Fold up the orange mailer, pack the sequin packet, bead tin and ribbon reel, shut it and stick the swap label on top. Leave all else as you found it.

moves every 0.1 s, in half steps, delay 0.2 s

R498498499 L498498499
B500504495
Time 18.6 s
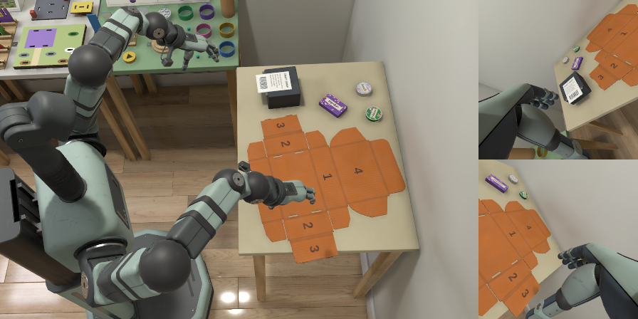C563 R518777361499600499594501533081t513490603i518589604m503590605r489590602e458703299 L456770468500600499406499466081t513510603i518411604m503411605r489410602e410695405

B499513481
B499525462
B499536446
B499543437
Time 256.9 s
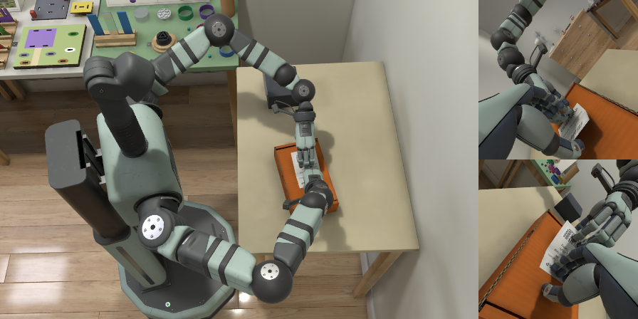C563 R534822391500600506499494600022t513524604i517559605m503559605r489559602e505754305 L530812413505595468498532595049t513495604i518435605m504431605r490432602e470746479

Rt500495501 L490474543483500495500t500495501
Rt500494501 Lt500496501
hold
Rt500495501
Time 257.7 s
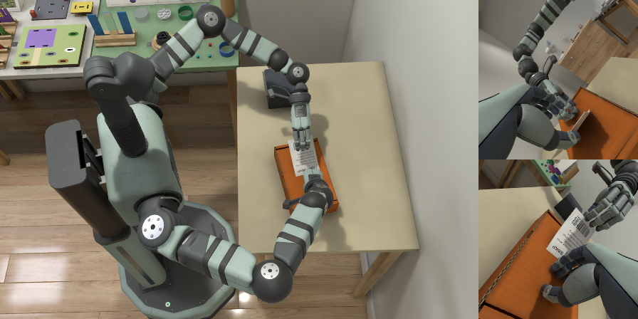C563 R534822391500600505499495600023t513523604i517559605m503559605r489559602e505754305 L528807421508591458499542591040t513487605i518435605m504434605r490434602e465748487

R498496493
R498482487t500492501 L500494494t500501500
R500468479t500495500 L499486487
R505456462t500502499 L499480483500500500500
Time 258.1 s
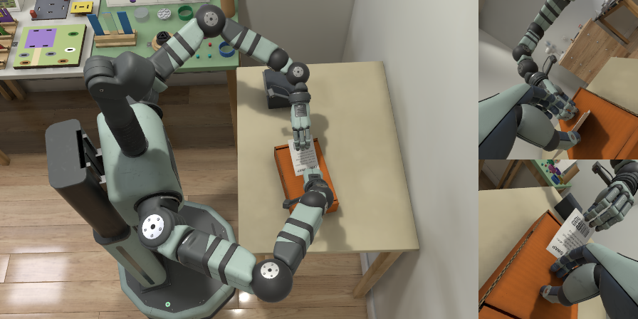C563 R534822390500600505499495600029t512517606i517559605m503559605r489559602e504753304 L528807421507591458499542591041t513488605i518435605m504434605r490434602e465748487

R507452446500502500500t500505499 L501482484
R506466456 L501484482
R502484480 L503482482
L501488490
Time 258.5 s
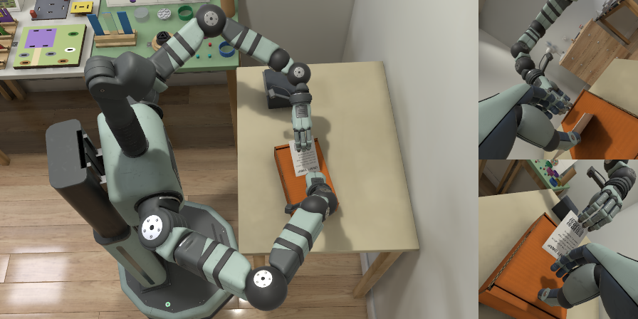C563 R536813382500600505500495600028t512518605i517559605m503559605r489559602e500750298 L529804417507591458499542591041t513488605i518435605m504434605r490434602e465746485

hold
hold
R498498501 Lt500500499
hold
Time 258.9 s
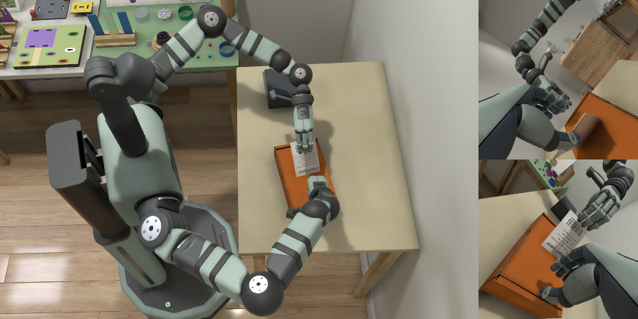C563 R536813381500600505500495600027t513520605i517559605m503559605r489559602e499750298 L529802415507591458499542591041t513488605i518435605m504434605r490434602e466746485

hold
Lt500501500
hold
L496498501
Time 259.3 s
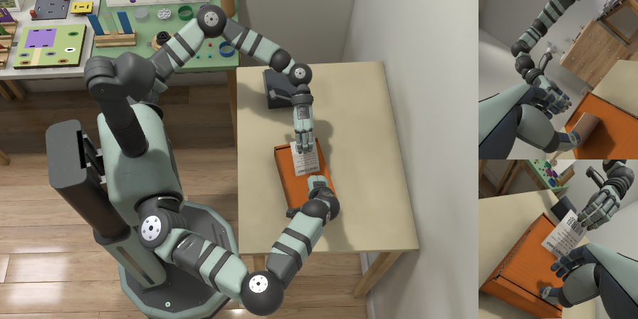C563 R536812381500600505500495600027t513520605i517559605m503559605r489559602e499750298 L529802415507591458499542591041t513488604i518435605m504434605r490434602e466746485

hold
hold
hold
Lt500497500i500503500m500503500r500503500
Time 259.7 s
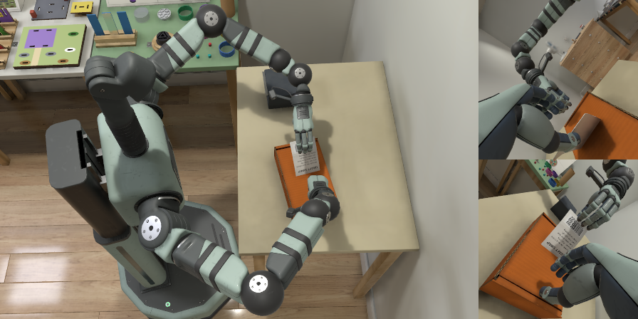C563 R536812381500600505500495600027t513520605i517559605m503559605r489559602e499750298 L529802416507591458499542591042t513489604i518435605m504434605r490434602e466745485

Lt500495500i500505500m500505500r500505500
Lt500495500m500505500
Lt500495500i500505500m500505500r500505500
Lt500496500i500505500m500505500r500505500
Lt500496500i500505500m500505500
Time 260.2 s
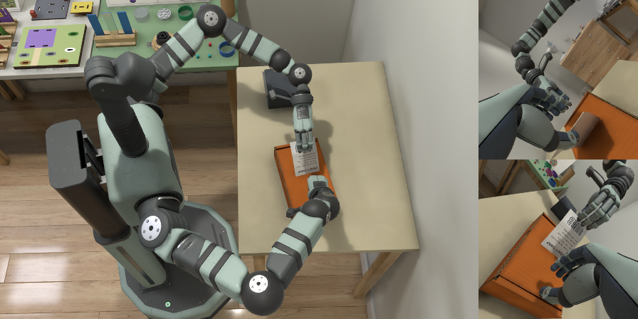C563 R536812381500600505500495600027t513520605i517559605m503559605r489559602e499750298 L529802416507591458499542591033t513485604i518439605m504439605r490438602e466745485

Lt500496500i500505500m500505500r500505500
Lt500496500i500505500m500505500r500505500
Lt500496500i500505500m500505500
Lt500496500i500505500m500505500r500505500
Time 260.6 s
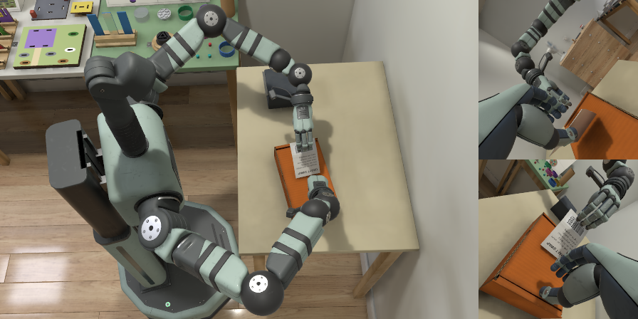C563 R536812381500600505500495600027t513520605i517559605m503559605r489559602e499750298 L529802416507591458499542591023t513480604i518445605m504445605r490444602e466745485

Lt500496500i500505500m500505500r500505500
Lt500496500i500505500m500505500
Lt500496500i500505500m500506500r500505500
Lt500495500i500506500m500506500r500505500
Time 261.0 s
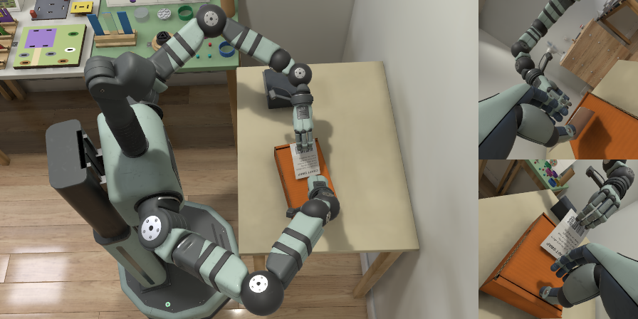C563 R536812381500600505500495600027t513520605i517559605m503559605r489559602e499750298 L529802416507591458499542591013t513476604i518451605m504451606r490450602e466745485

Lt500495500i500505500m500505500r500505500
Lt499495500r500505500
Lt499495500
L498498499t500498499i500503499m500501499r500505500
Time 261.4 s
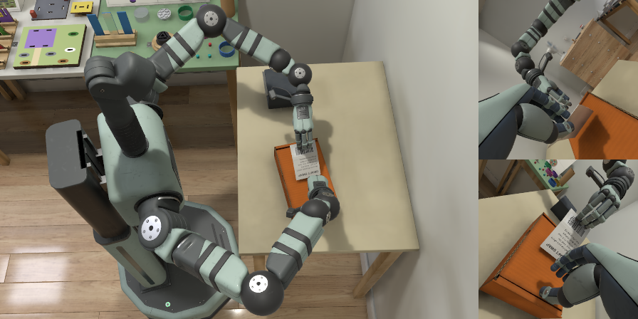C563 R536812381500600505500495600027t513520605i517559605m503559605r489559602e499750298 L529802416507591458499542591002t513471605i518457606m504457606r490455602e466745485

Lt501494498i499505498m500502499r500505500
Lt501491496i499507497m500504498
L498498501t501490496
Li500507498
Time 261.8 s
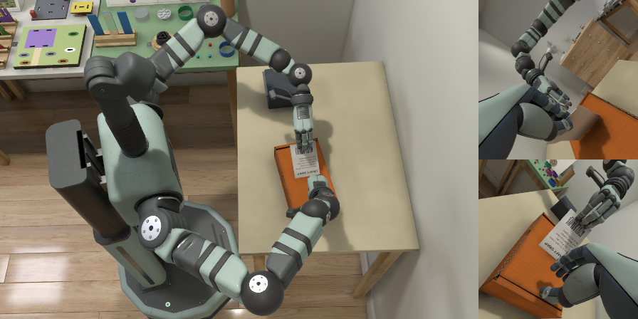C563 R536812381500600505500495600027t513520605i517559605m503559605r489559602e499750298 L529801415507591458499542591000t513469604i517459605m504458605r489460602e466745485

hold
hold
hold
hold
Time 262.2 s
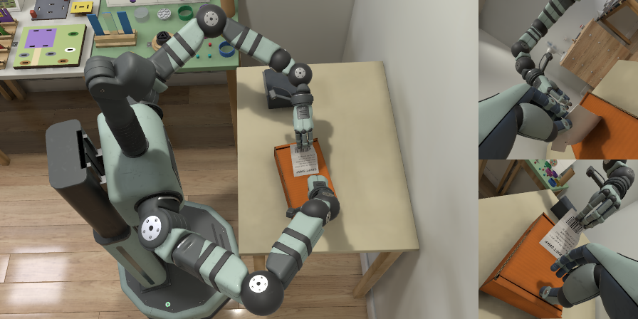C563 R536812381500600505500495600027t513520605i517559605m503559605r489559602e499750298 L529801416507591458499542591000t513468604i519459605m503459605r489461602e466745485

R499498502511500499500t500504500i500497500m500498500r500497500 L499492498488490499500
R500496506519498499500t500506500i500495500m500495500r500494500 L500486494476480497500
R502498509523498500500t500506500i500495500 L500488492466482495500
R502496509525498501500t500505500i500495500m500495500r500494500 L501494488464488494500
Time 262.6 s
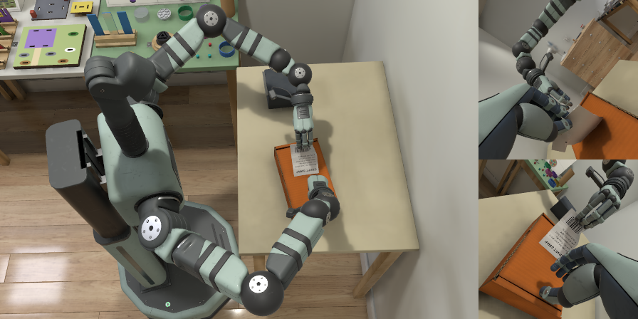C563 R536812381500600510500490600024t513521605i517557605m503558605r489558602e499752296 L529800415510588454495547588000t513468604i519459605m503459605r489461602e464748488

R502498509525498501500t500505500i500495500m500495500r500494500 L502500484462494493500
R502498507525498501500t500505500i500495500m500495500r500494500 L504502480461498491500
R502498509523498498500t500505500i500495500m500495500 L502506480461500491500
R502498509523498498500t500503499i500498499m500499500 L502508480463500492500
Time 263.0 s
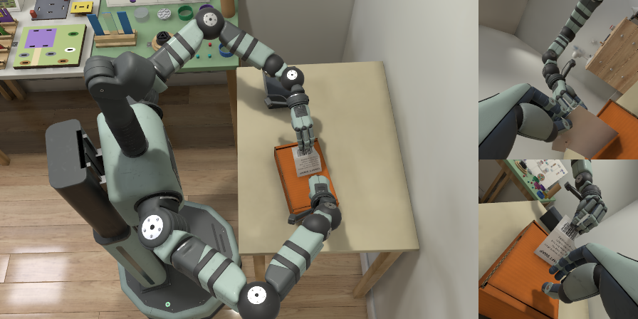C563 R537812384499596527498473596011t513528605i517551606m503551605r489550603e497757292 L530799411518573434491568573000t513468604i519459605m503459605r489461602e464760492

R500498508525498501500t501509497i500495498m500498499 L502516480471500494500
R500498506523498500500t500502500i500499500m500499500 L501524484481500495500
R501498504515500500500t500506498i500497499m500498499 L497530497
Rt501509496i500494498m500497499 L495534511
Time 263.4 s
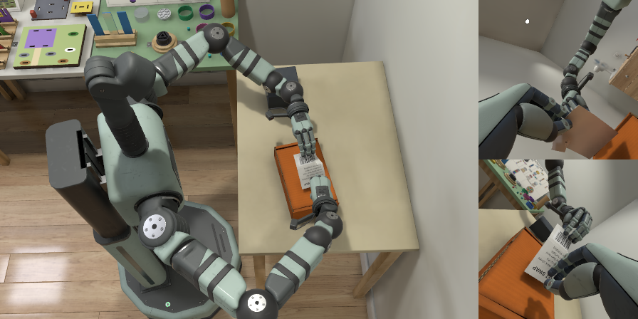C563 R537811386498590543497457590000t513534603i517546604m503548605r489547602e496762290 L532801407521555419495583555000t513468604i519459605m503459605r489461602e466774490

Rt499497501i500500501m500499501 L492538521504500501500
Rm500500501 L491538524508500502500r500502499
Rt500495502 L493538523515500504500
L495534519520500504500
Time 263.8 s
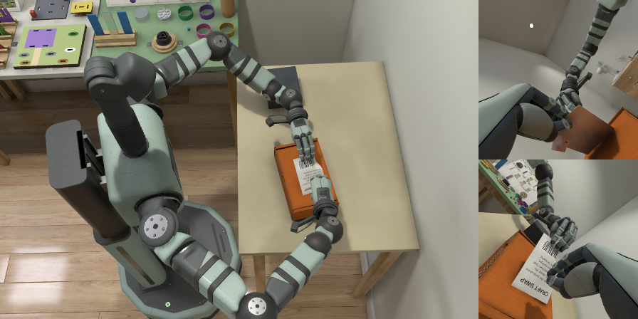C563 R538811386498588547497453588000t513536603i518546605m503546605r489547602e496763289 L531808409521554419495584555000t513468604i519459605m503459605r489461602e466777490

L497518512514500502500
L496506505
hold
hold
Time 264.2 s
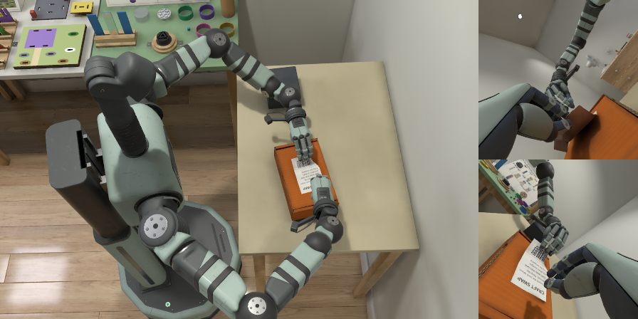C563 R538811386498588547497453588002t513532605i518546606m503547605r489547602e496763289 L530815412520563425493577563000t513468604i519459605m503459605r489463602e465775491

hold
hold
R496498501 L498498499
R495498503 L497498497
hold
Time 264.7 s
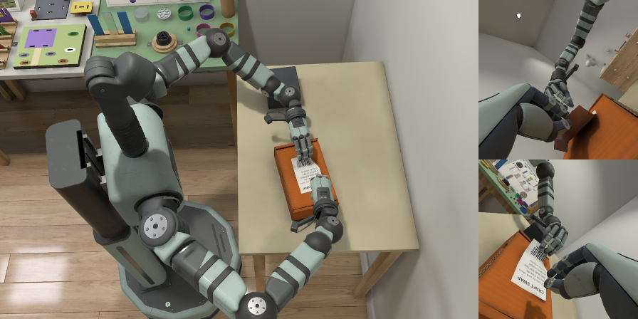C563 R538811386498588547497453588002t513532605i518546606m503547605r489547602e496763289 L530815412520563425493577563000t513468604i519459605m503459605r489463602e465775491

hold
L498498501
hold
R495508511
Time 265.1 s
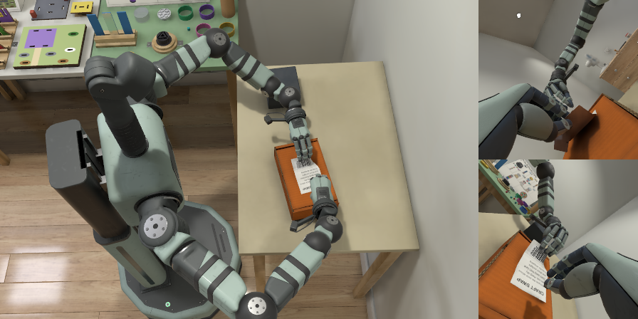C563 R537811387498588547497453588002t513532605i518546606m503547605r489547602e496763289 L530815412520563425493577563000t513468604i519459605m503459605r489463602e465775491

R490526528e517516519
R488540536e521524523 Le497510503
R490540528
R494536515
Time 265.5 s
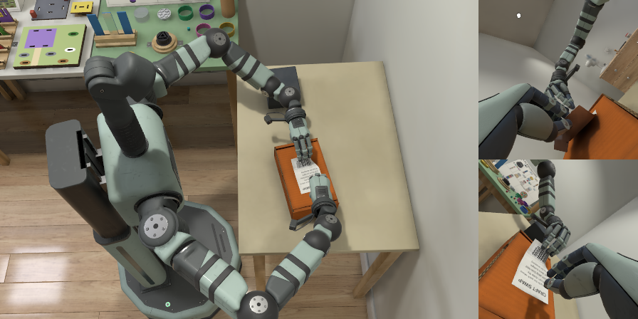C563 R536815390498588547497453588002t513532605i518546606m503547605r489547602e498766292 L530814412520563425494577563000t513468604i519459605m503459605r489463602e465775491

R496526507 Lt500491497i498507497r501501499
R498522501
R498516501
R498516501
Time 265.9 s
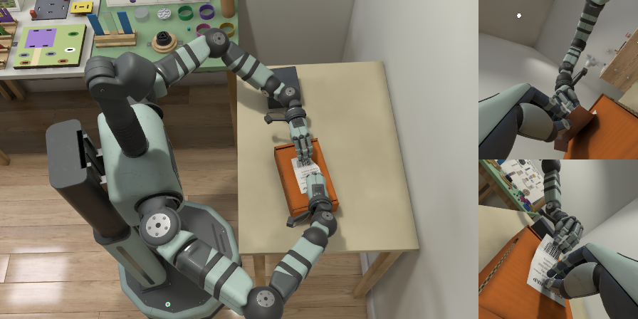C563 R536821393498588547497453588000t513533604i518546606m503547605r489547602e500768294 L530815412520563425493577563000t513468604i518459605m503459605r490463602e465775492

R498514501t499495501 Lt500493498i499506498m500502499
Rt498493502 Lt500495498i500505498
Rt498491502 Lt500495499
Rt498490503
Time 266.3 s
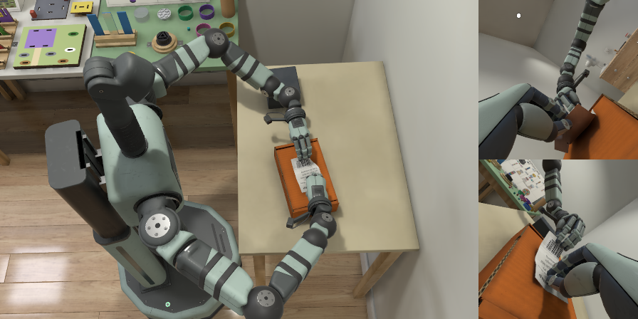C563 R536822393499588547497453588000t514538603i518547606m503547605r489547602e500769294 L530814412520563425494577563000t513468604i517459605m503459605r490463601e465775491

Rt498488503 Lt500493498i499503499m500501500
Rt498487503
Rt497486504 L499496496508500502500t500496499i500501500
Rt497486504 L501492488522500504500t500501500i500501500m500500499r500501500
